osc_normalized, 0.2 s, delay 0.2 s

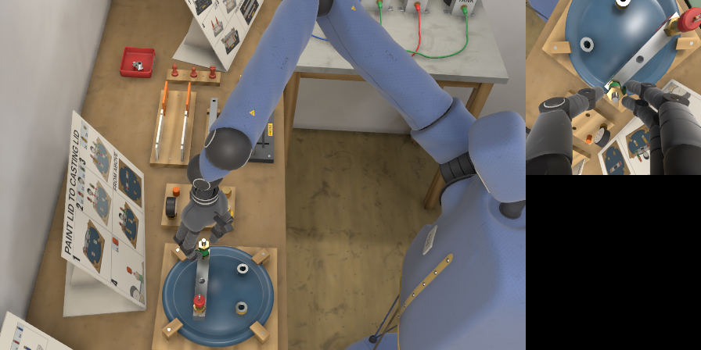R 668 26 129, 1 1 -100, 64 77 1, 33, tips 0 -27 176, 15 31 177, -15 26 178. Base. Camera 467 826 1389, 6 -63 -77, -98 -19 7

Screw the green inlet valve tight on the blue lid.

[0.009, 0.001, 0.004, -0.013, -0.007, 0.578, 0.55, 0.000, 0.000, 0.000, 0.000, 0.000, 0.000, 0.000, 0.000, 0.000, 0.000, 0.000, 0.000]
